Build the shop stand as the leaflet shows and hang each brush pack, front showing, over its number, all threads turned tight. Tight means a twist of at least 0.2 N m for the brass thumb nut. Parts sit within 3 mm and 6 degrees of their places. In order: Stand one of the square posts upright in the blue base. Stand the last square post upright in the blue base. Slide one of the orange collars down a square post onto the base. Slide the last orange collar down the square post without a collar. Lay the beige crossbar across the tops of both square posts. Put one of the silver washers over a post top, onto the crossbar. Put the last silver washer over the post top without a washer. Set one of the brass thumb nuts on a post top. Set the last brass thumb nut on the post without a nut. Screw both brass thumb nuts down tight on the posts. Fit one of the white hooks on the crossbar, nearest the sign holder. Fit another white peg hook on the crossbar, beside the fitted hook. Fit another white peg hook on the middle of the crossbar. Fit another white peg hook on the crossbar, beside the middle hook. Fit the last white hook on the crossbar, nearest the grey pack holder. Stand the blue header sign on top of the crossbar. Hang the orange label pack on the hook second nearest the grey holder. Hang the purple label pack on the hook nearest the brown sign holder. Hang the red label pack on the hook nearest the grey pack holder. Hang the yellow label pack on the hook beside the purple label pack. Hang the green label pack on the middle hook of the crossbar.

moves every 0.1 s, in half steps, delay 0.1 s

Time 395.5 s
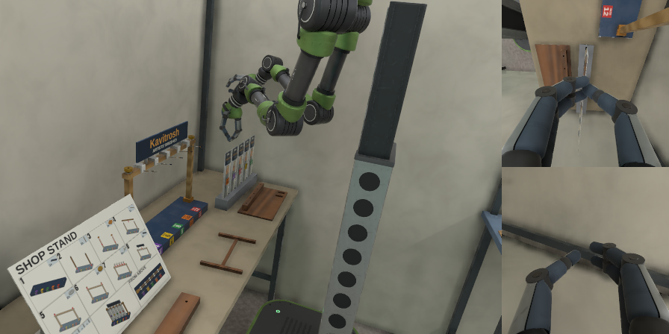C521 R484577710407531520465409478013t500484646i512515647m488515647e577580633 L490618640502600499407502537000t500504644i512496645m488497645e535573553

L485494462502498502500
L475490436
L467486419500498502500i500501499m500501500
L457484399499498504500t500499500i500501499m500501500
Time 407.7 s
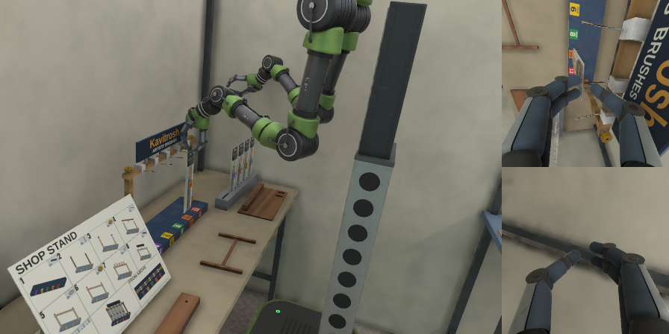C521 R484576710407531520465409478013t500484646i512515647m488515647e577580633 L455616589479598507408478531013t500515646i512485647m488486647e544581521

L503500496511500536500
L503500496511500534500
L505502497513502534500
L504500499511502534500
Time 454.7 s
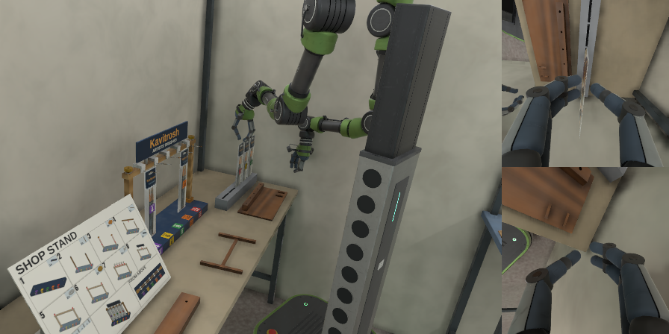C521 R571661683482591538478459588013t500484646i512515647m488515647e635581618 L503627674501600499407501536014t500516646i512485647m488486646e542571584

L501526496
hold
L500502498
Lt500495499i500504500m500504500
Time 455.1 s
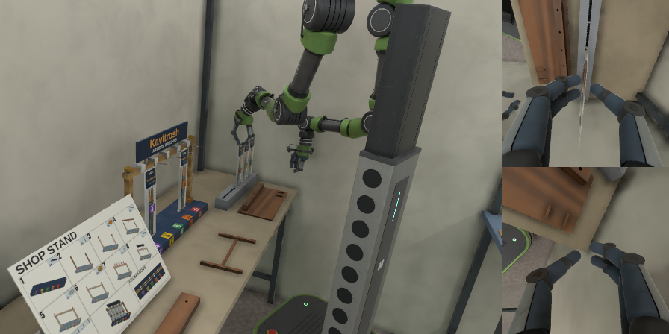C521 R571661683482591538478459588013t500484646i512515647m488515647e635581618 L503633674502600499407502537014t500516646i512485647m488486646e542571584

Lt500494500i500505500
Li500505500m500504500
Lt500495500i500505500m500505500
Lt500494500i500505500
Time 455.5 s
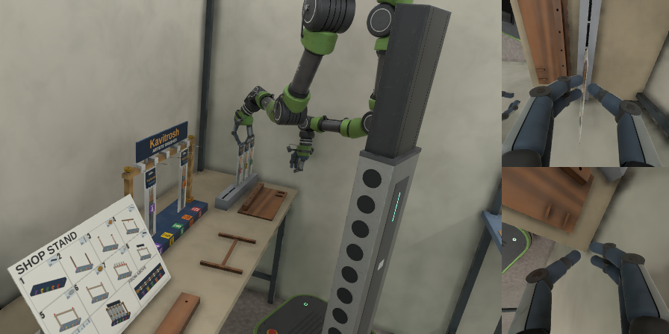C521 R571661683482591538478459588013t500484646i512515647m488515647e635581618 L503633674502600499407502537005t500511646i512489647m488489646e542571584

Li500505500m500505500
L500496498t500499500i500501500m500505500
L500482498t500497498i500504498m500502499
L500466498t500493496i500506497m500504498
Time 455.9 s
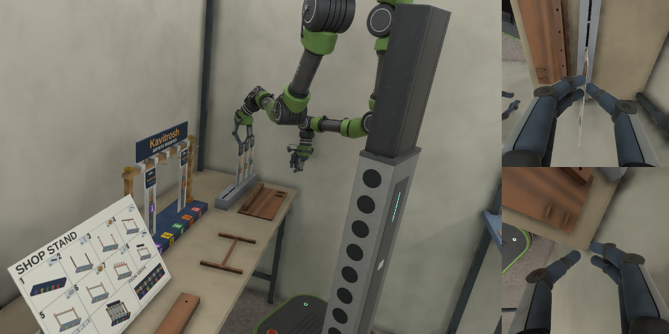C521 R571661683482591538478459588013t500484646i512515647m488515647e635581618 L503633674502600499407502537000t500508647i512492648m488492647e542571584

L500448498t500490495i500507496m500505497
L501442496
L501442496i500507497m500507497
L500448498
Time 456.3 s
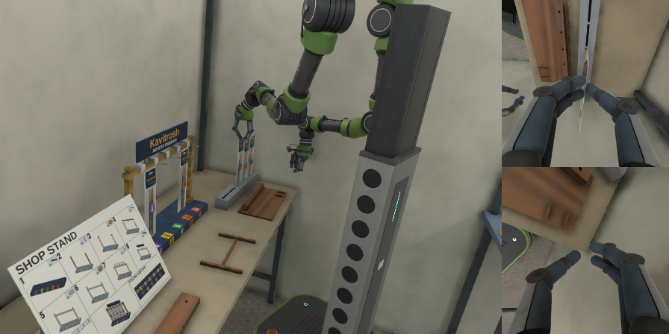C521 R571661683482591538478459588013t500484646i512515647m488515647e635581618 L503626674502600499407502537000t500507645i512493646m488492647e542571584

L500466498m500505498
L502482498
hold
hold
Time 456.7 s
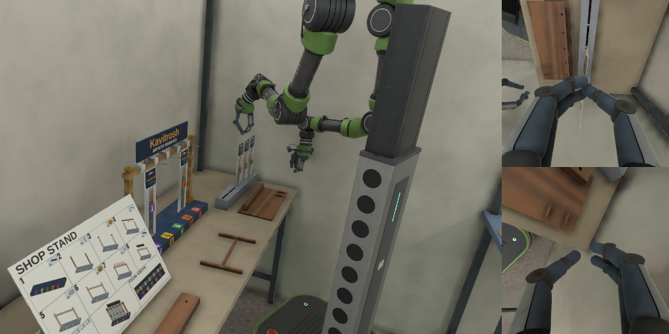C521 R571661683482591538478459588013t500484646i512515647m488515647e635581618 L503619674502600499407502537000t500503644i512496645m488495645e542571585

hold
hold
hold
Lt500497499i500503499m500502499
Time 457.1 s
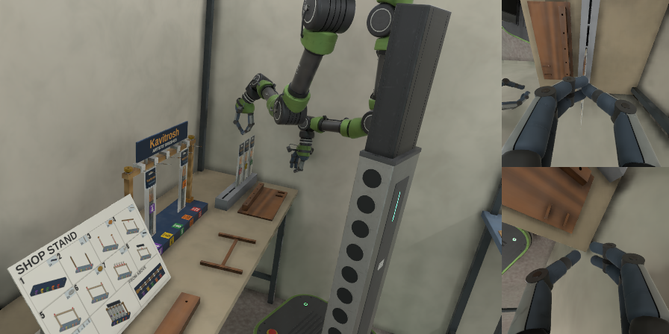C521 R571661683482591538478459588013t500484646i512515647m488515647e635581618 L503619674502600499407502537000t500503644i512496645m488495645e542571585

Lt500503500i500498500m500497500
Lt500510502i500491501m500491501
L500500498t500513502i500489501m500489501
L501514496502500502500
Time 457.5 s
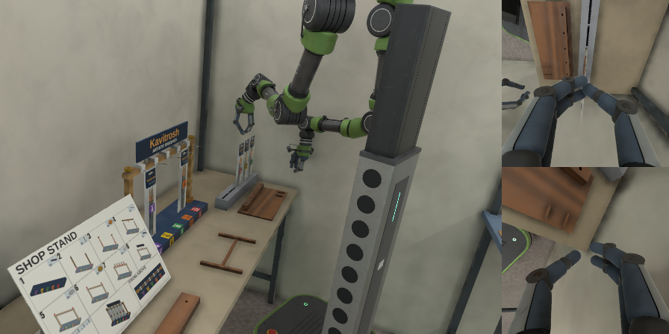C521 R571661683482591538478459588013t500484646i512515647m488515647e635581618 L503619674502600499407502537000t500506644i512494646m488493646e542571585

L501528496
L501542494m500498500
L501544496
L501542496
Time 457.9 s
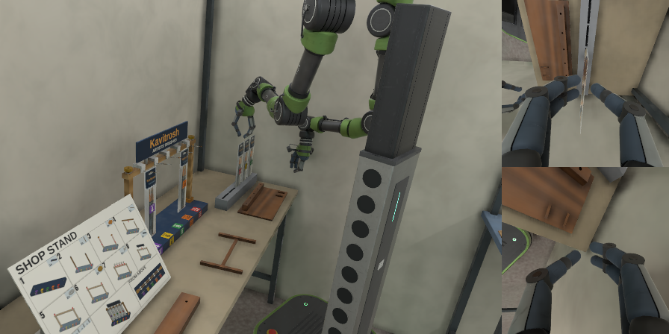C521 R571661683482591538478459588013t500484646i512515647m488515647e635581618 L503623673501600500407501537016t500517646i512485647m488484646e542572584

L503538496
L502534498
L502530498
L500520498
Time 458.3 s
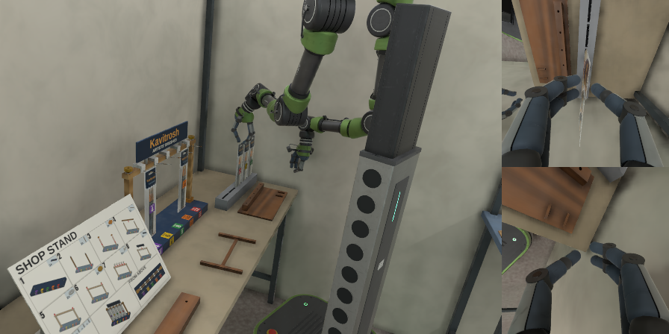C521 R571661683482591538478459588013t500484646i512515647m488515647e635581618 L503630673501600500407501537016t500517646i512484647m488484646e543572583

hold
hold
L500498498500500502500
Lt500494500i500505500m500505500
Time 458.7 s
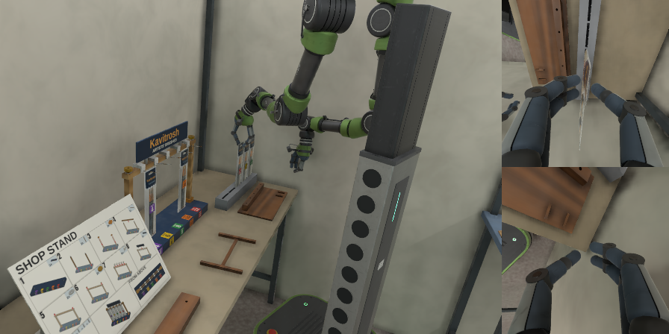C521 R571661683482591538478459588013t500484646i512515647m488515647e635581618 L503633673501600500407501537016t500517646i512484647m488484646e543572584

hold
Lt500494500i500505500
Lt500494500i500505500m500505500
Lt500494500i500505500m500505500
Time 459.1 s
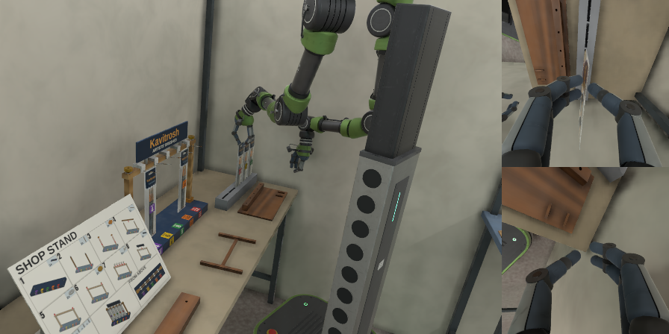C521 R571661683482591538478459588013t500484646i512515647m488515647e635581618 L503633673500600500407500537007t500512646i512488647m488488646e543572584

Li500505500m500505500
Lt500499500i500503500m500505500
Lt500496498i500502499m500501499
Lt500493497i500504498m500503498
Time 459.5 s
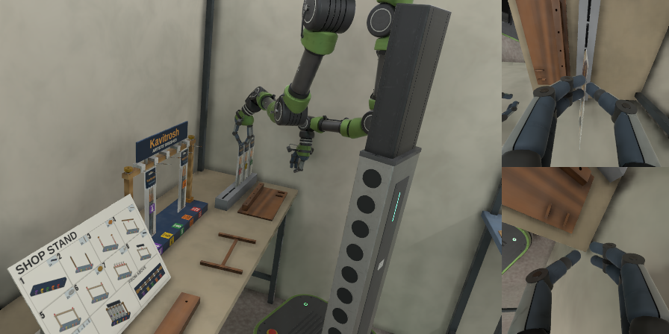C521 R571661683482591538478459588013t500484646i512515647m488515647e635581618 L503633673500600500407500537000t500508647i512492647m488492647e543572584

Lt500489495i500506497m500505497
Li500507497m500507497
hold
Li500508497
L501490496
L501482496
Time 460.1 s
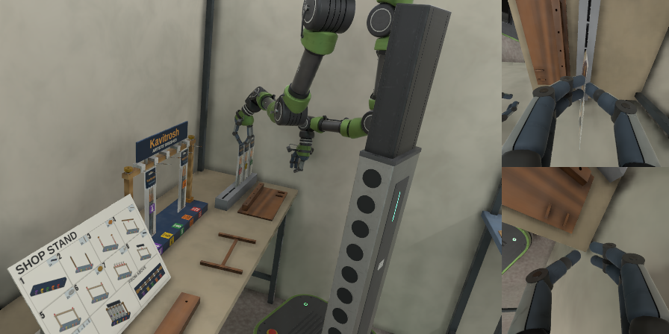C521 R571661683482591538478459588013t500484646i512515647m488515647e635581618 L503633673500600499407500537000t500506646i512492647m488492646e543572584

L500472498
L500466498
L500456498
L500448498
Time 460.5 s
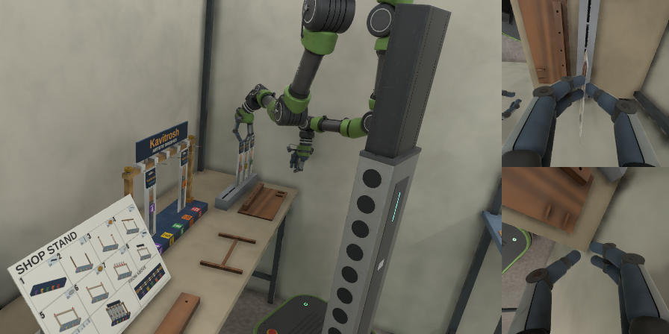C521 R571661683482591538478459588013t500484646i512515647m488515647e635581618 L503629673500600500407500537000t500506646i512492647m488492646e543572583

L500448498
L500454498
L501470496
hold
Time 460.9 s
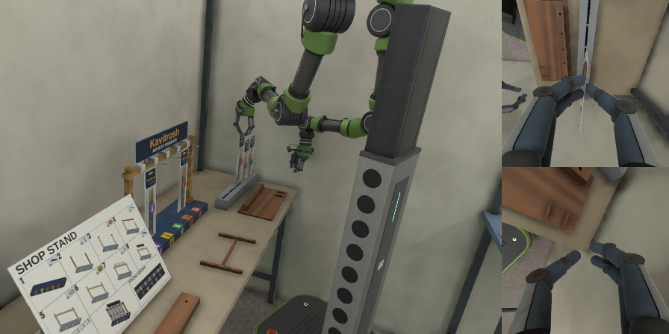C521 R571661683482591538478459588013t500484646i512515647m488515647e635581618 L503621673500600500407500537000t500506646i512492647m488492646e543572584

L501494496
hold
hold
B500504500
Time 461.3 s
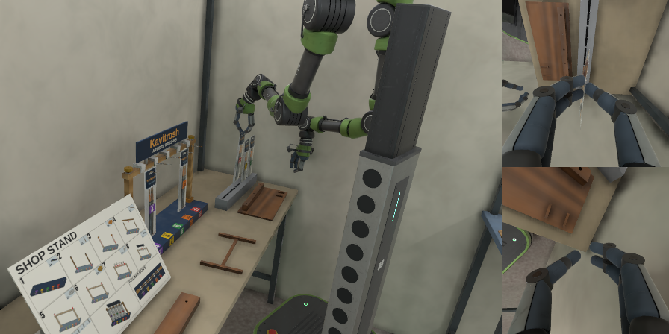C521 R571661683482591538478459588013t500484646i512515647m488515647e635581618 L503619673500600500407500537000t500506646i512492647m488492646e543572584

L502498498 B498514500
B497529500
B495544500
L492498485502500498500 B494554500
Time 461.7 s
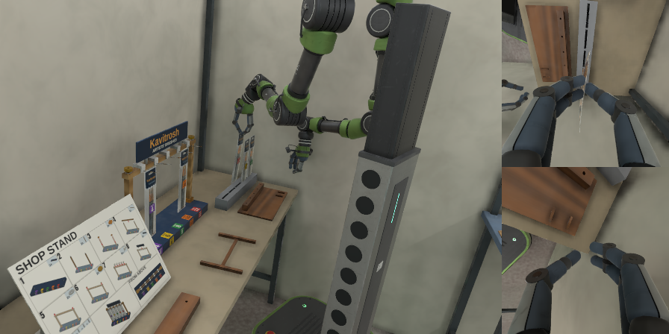C521 R568662680482591538478459589013t500484646i512515647m488515647e632581613 L501619670500600499407500537000t500506646i512492647m488492646e539572579

L492498487 B493558500
B494557500
B495551499
B496539499
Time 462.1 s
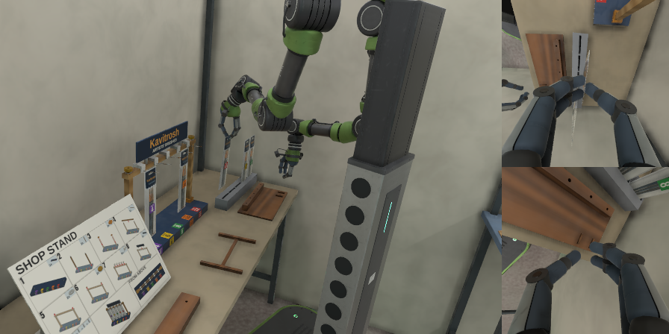C521 R553661658483591539478458588013t500484646i512515647m488515647e619581594 L486619648501600500407501537000t500506646i512492647m488492646e526572559

B497524500
B499509500
hold
hold
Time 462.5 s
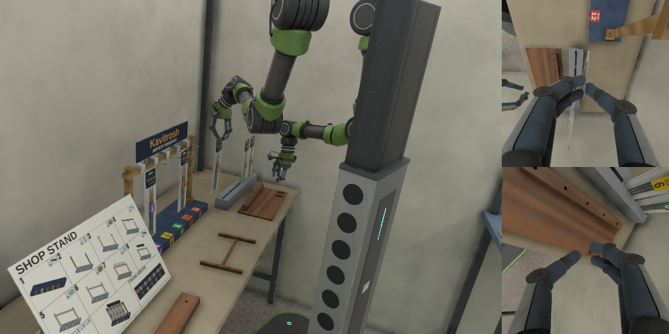C521 R547661649483591539478458588013t500484646i512515647m488515647e611581584 L479619639501600500407501537000t500506646i512492647m488492646e519572550

hold
hold
hold
L487494474502504500500 B500500500
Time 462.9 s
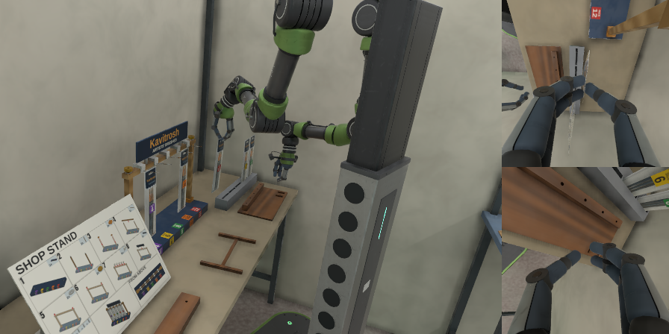C521 R548662650482591538478459589013t500484646i512515647m488515647e612581584 L481619641500600500407500537000t500506646i512492647m488492646e519572551

L481492459502508502500
L475490432500516502500
L474488412500522502500
L481488390500528502500
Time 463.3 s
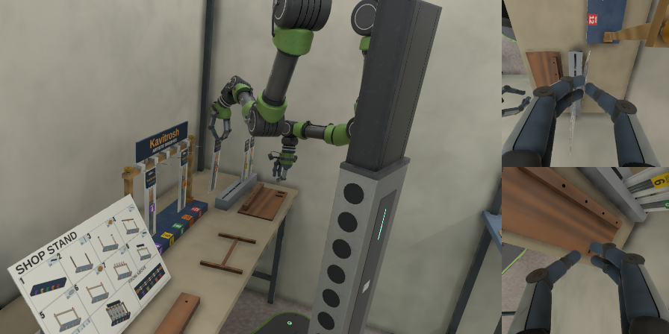C521 R547661650482591538478459588013t500484646i512515647m488515647e612581584 L477618635500600500409500541000t500506646i512492647m488492646e519574546

L492490380501530504500
L500492381501530504500
L499492391502530502500
L487490415502526502500
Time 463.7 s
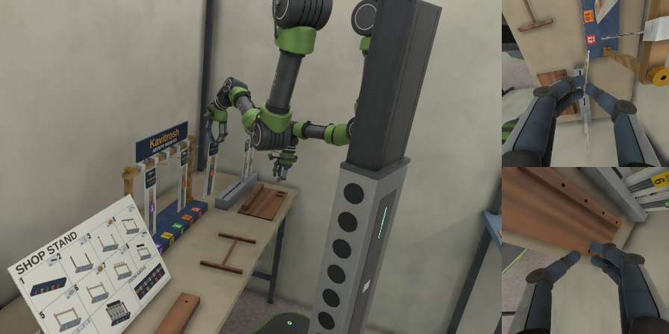C521 R548661650482591538478459588013t500484646i512515647m488515647e612581584 L475616616498600501417498556000t500506646i512492647m488492646e523580528

L474492442502522502500
L464494471500514502500
L461500489
L472500498
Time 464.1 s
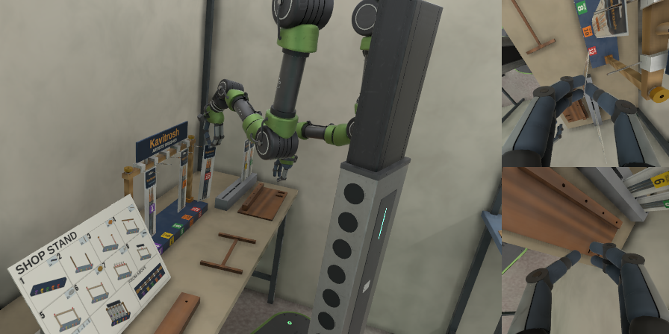C521 R548661650482591538478459588013t500484646i512515647m488515647e612581584 L472615604497600502426496567000t500506646i512492647m488492646e526581518

hold
hold
hold
L502498498t500492497i500508496m500508497
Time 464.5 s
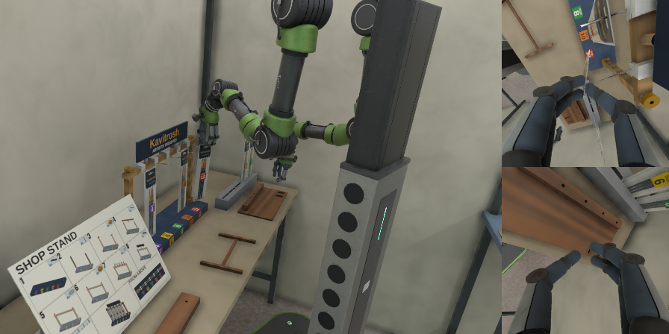C521 R547661650482591538478459588013t500484646i512515647m488515647e612581584 L468615604497600502426497568000t500506646i512492647m488492646e525581519

hold
L501502504
L502504512502500502500
L500504514
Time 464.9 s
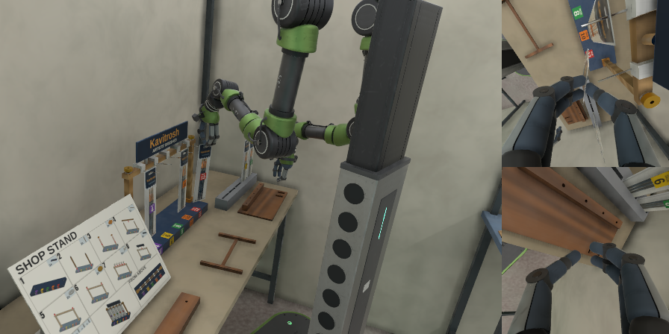C521 R548661650482591538478459588013t500484646i512515647m488515647e612581584 L468615604497600502426496567000t500507646i512493646m488492646e525581519

L494502511
L489502507
L485500506
L483502504
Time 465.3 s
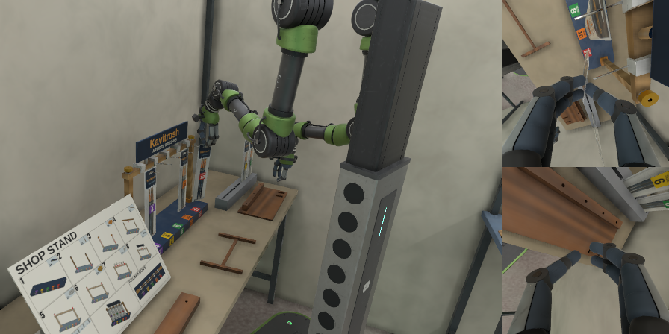C521 R548661650482591538478459588013t500484646i512515647m488515647e612581584 L467616607496600503426495567000t500507646i512493646m488492646e524581521

L485502504
L488500502
L488498502
L488498500
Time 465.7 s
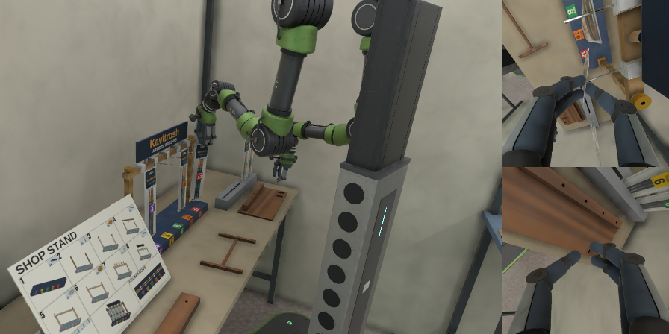C521 R548661650482591538478459588013t500484646i512515647m488515647e612581584 L464617608496600503426495567000t500507646i512493646m488492646e523581522

L490500499
L492500499
L496500497
hold
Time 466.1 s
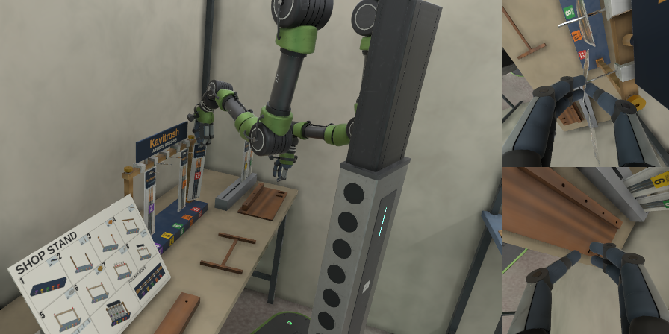C521 R548661650482591538478459588013t500484646i512515647m488515647e612581584 L462617608496600503426495568000t500507646i512493646m488492646e522580523

hold
hold
L501498496t500493497i500505498m500505498
Lt500498499i500502499m500502499
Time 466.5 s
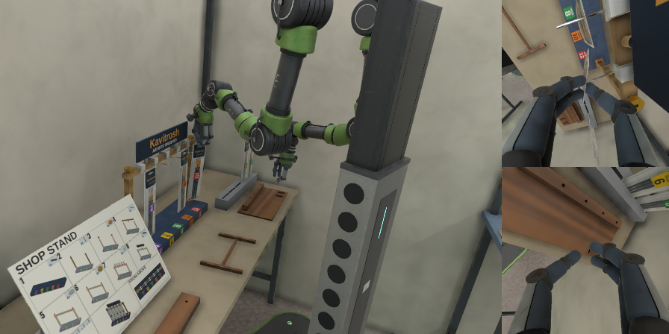C521 R548661650482591538478459588013t500484646i512515647m488515647e612581584 L462617608496600503426495567000t500507646i512493646m488492646e522580523

Lt500501500i500499500m500499500
Lt500502500i500498500m500498500
L500500498t500503500i500497500m500497500
Lt500504500i500496500m500496500
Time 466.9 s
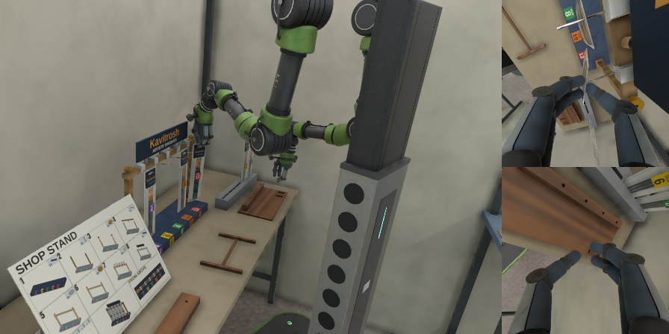C521 R548661650482591538478459588013t500484646i512515647m488515647e612581584 L462617608496600503426495567001t500508646i512491647m488490647e522580523

Lt500508500i500494500m500494500
Lt500506500i500496500m500497500
Lt500504499i500498500
hold
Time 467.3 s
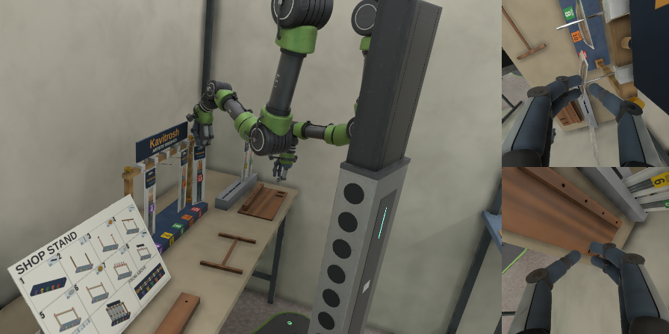C521 R548661650482591538478459588013t500484646i512515647m488515647e612581584 L462617608496600503426495567012t500515646i512486647m488486647e522580523

L502498498502498502500
L500498498501492504500
L503498496503486506500
L501496496505480507500
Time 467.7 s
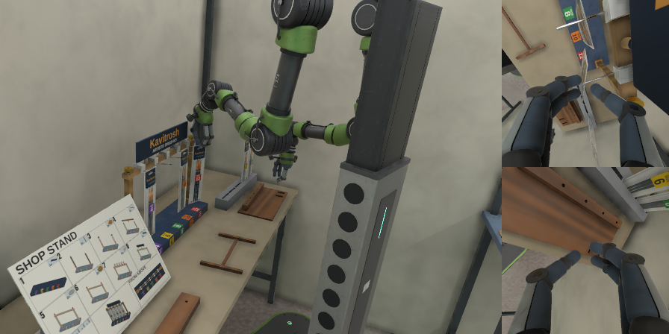C521 R548661650482591538478459588013t500484646i512515647m488515647e612581584 L462617608495600503425494566014t500516645i512486647m488486647e523580523

L503496496507476507500
L500496498507476509500
L502498498507476509500
L501498496507476509500
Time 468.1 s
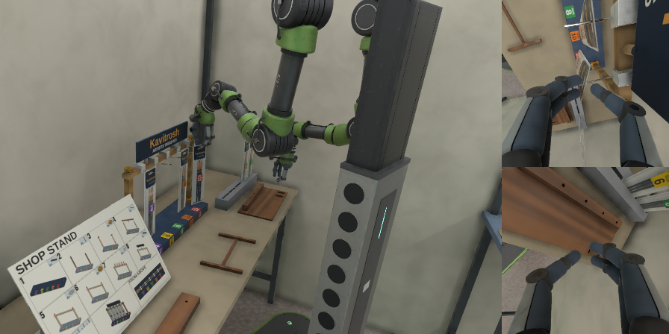C521 R548661650482591538478459588013t500484646i512515647m488515647e612581584 L462616608490599505418489556014t500516645i512486647m488486647e524581522

L501498496507476509500
L501496496507476509500
L501496496505476509500
L502498498507476511500
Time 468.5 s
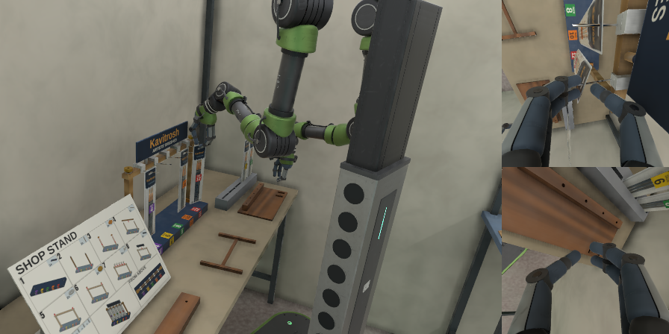C521 R548661650482591538478459588013t500484646i512515647m488515647e612581584 L461616607484598507412483543014t500516645i512486647m488486647e525581520

L502498498506480515500
L502500498509486521500
L503500496510494528500
L503502496511498534500
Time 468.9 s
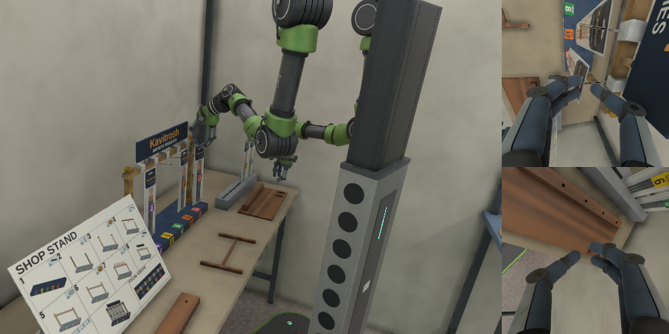C521 R548661650482591538478459588013t500484646i512515647m488515647e612581584 L461616607475596509409474531014t500516645i512486647m488486647e526581519

L503502496513500536500
L502502498513500536500
L502502498511500534500
L500502500510500530500
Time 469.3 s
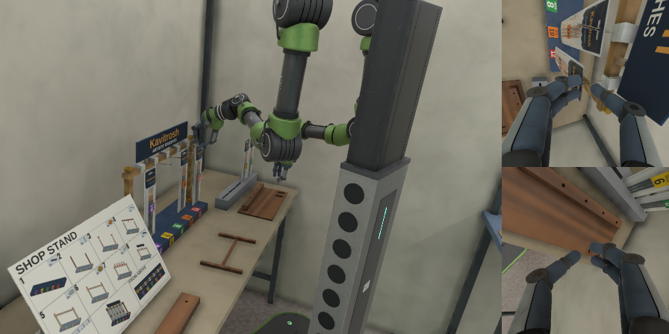C521 R548661650482591538478459588013t500484646i512515647m488515647e612581584 L461616607456589515416454528014t500516645i512486647m488486647e529582513

L498502500509500523500
L492502501506500515500
L485502504
L481502505
